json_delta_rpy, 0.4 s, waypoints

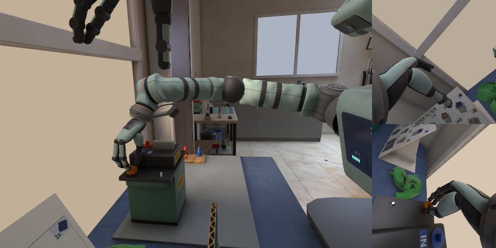R 649 -4 197, -1 0 -100, 58 82 -1, 13, tips 12 26 105, 20 52 105, 5 52 104. L 536 240 446, 34 0 -94, -94 0 -34, 81, tips 13 10 103, 18 -89 104, 3 -90 105. Base. Camera 426 501 413, 15 -96 -22, -99 -15 -4

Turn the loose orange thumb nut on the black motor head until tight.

{"right": {"position": {"x": -1.0, "y": -0.1, "z": -5.3}, "rotation": {"roll": -0.1, "pitch": 0.1, "yaw": -54.4}, "grip": 0.19, "thumb": {"thumb_x": 0.7, "thumb_y": 0.1, "thumb_z": 0.4}, "index": {"index_x": 1.0, "index_y": 1.0, "index_z": 0.0}, "middle": {"middle_x": 0.0, "middle_y": 2.2, "middle_z": 1.9}}, "left": {"position": {"x": 1.1, "y": -0.4, "z": -0.8}, "rotation": {"roll": 0.0, "pitch": 0.1, "yaw": 0.0}}, "base": {"forward": -0.1, "left": -0.1, "turn_left": 0.0}}
